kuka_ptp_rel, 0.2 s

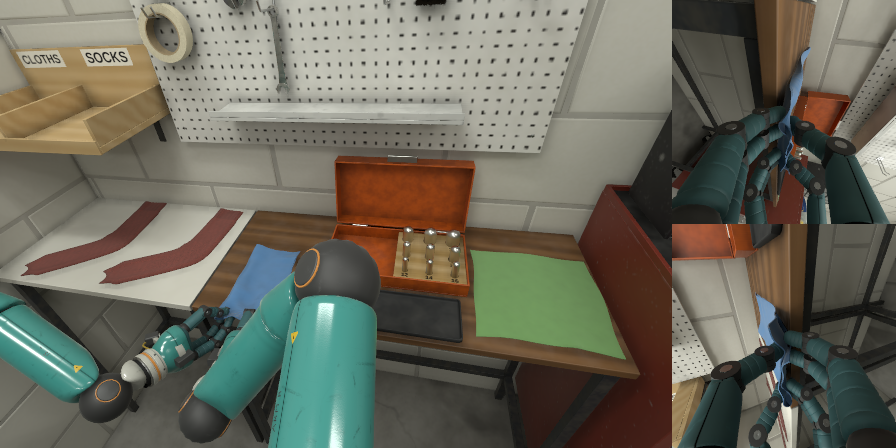R joints 143 34 -123 128 -155 90 143, 550 -11 16, 93 9 -35, -36 1 -93, 0, tips 0 -5 143, 12 8 145, -12 10 145. L joints 124 62 -118 136 -15 -75 -53, 554 67 15, 89 -38 -23, 24 -1 97, 0, tips 0 9 146, 12 -6 148, -12 -7 148. Torso joints 318. Base. Camera 149 -289 596, 77 18 -61, 17 -98 -7

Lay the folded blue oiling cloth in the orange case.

R: PTP_REL {A1 3.54, A2 3.65, A3 2.33, A4 0.60, A5 4.81, A6 -4.87, A7 -3.54}
L: PTP_REL {A1 6.25, A2 2.58, A3 0.15, A4 1.45, A5 7.78, A6 4.68, A7 -0.44}
SET_torso({t1 -3.1})
